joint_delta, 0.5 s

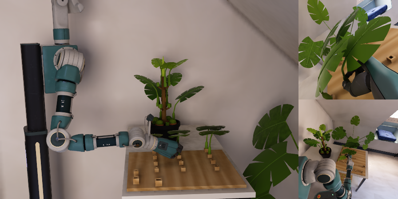R joints -18 17 21 104 46 -28 52, 492 -337 63, 72 55 -42, 58 -81 -9, 0, tips 15 35 124, 16 57 125, 7 45 63, -10 42 57, -22 41 51. Torso joints 738. Base. Camera -196 -1810 594, 35 92 -19, 93 -36 -2

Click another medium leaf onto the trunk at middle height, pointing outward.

R483529511503550505500499t502515495i503486494m500500500r500502499l500501500 B500500500
